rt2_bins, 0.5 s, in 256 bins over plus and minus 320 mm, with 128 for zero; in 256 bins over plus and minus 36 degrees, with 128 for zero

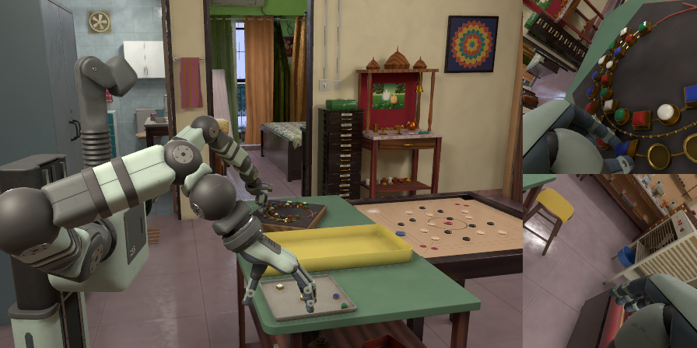R 479 -362 235, 0 0 -100, 100 0 0, 81, tips 13 -10 103, 18 89 104, 3 90 105, -11 90 102. L 407 675 50, 2 0 -100, -31 -95 0, 5, tips 14 -27 104, 14 -51 105, 6 -38 53, -8 -36 47. Base. Camera 487 -1018 595, -5 97 -23, 100 5 -1

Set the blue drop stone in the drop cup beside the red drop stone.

0 128 128 128 128 128 128 0 128 128 128 128 128 128 128 128 128 128 128 128 128 128 128 128 128 128 223 128 134 129 127 123 129 128 128 128 128 128 128 128 128 128
